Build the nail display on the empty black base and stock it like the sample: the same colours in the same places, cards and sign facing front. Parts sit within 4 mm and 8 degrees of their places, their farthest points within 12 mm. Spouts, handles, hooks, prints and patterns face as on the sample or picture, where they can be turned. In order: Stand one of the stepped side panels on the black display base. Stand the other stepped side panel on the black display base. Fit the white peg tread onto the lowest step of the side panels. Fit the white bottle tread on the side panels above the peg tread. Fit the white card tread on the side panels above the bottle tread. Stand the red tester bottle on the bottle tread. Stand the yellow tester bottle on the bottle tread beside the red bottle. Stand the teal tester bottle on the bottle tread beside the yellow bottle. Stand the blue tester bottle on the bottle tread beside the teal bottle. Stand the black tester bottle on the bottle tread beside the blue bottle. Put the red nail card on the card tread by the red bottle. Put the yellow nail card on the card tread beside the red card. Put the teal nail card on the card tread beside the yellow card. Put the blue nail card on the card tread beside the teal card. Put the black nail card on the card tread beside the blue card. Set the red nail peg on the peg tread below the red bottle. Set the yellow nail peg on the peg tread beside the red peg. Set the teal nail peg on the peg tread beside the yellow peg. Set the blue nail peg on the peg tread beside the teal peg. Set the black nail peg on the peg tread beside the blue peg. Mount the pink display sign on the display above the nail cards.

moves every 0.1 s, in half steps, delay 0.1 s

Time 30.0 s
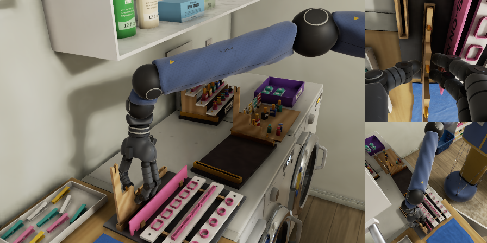C527 R462660450490596474586496450016t500479676i515519678m485515678e583551466

R503500497m500495500
Rm500494499
Rm500494499
Rt500508497i500494498m500494497
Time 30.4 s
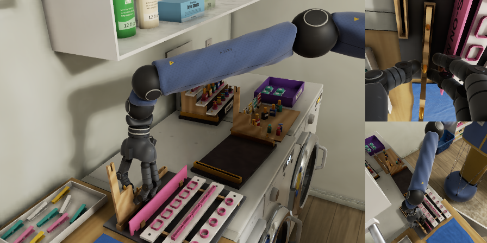C527 R462660449490596475586496450014t500479676i515520678m485511678e583551466

Rt500516493i500487495m500488494
Rt500523490i500482493m500483491
Rt500518492
Rt500518492m500482491
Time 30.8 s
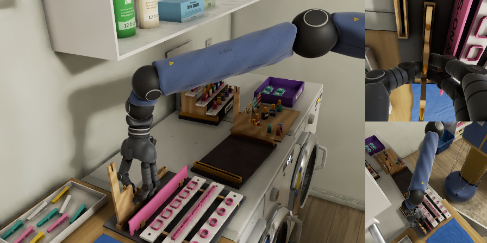C527 R462660449490596474586496450002t500485674i515510675m485509677e582551466

Rm500481491
hold
hold
R505490498
R505480498
